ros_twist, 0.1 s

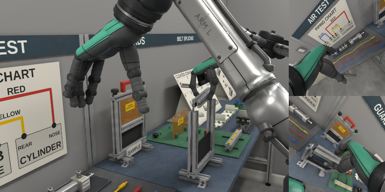R 406 -52 267, 0 -5 -100, 100 2 0, 21, tips 15 25 124, 24 60 126, 6 60 125, -10 43 56, -22 42 51. L 381 460 359, 0 0 -100, -100 0 0, 96, tips 15 12 123, 21 -106 124, 4 -106 125, -13 -107 122, -28 -104 102. Base. Camera 105 806 465, 51 -83 -21, -85 -52 -2

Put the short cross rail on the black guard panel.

right_twist: {linear: {x: 0.008, y: -0.011, z: -0.030}, angular: {x: 0.12, y: -0.04, z: -0.04}}
right_gripper: {position: 0.006}
right_thumb: {thumb_x: 0.000, thumb_y: 0.000, thumb_z: 0.000}
right_index: {index_x: 0.000, index_y: 0.000, index_z: 0.000}
right_middle: {middle_x: 0.000, middle_y: 0.000, middle_z: 0.000}
right_ring: {ring_x: 0.000, ring_y: 0.000, ring_z: 0.000}
right_little: {little_x: 0.000, little_y: 0.000, little_z: 0.000}
left_twist: {linear: {x: 0.000, y: 0.000, z: 0.000}, angular: {x: 0.00, y: 0.00, z: 0.00}}
left_gripper: {position: 0.096}
left_thumb: {thumb_x: 0.000, thumb_y: 0.000, thumb_z: 0.000}
left_index: {index_x: 0.000, index_y: 0.000, index_z: 0.000}
left_middle: {middle_x: 0.000, middle_y: 0.000, middle_z: 0.000}
left_ring: {ring_x: 0.000, ring_y: 0.000, ring_z: 0.000}
left_little: {little_x: 0.000, little_y: 0.000, little_z: 0.000}
cmd_vel: {linear: {x: 0.000, y: 0.000}, angular: {z: 0.00}}
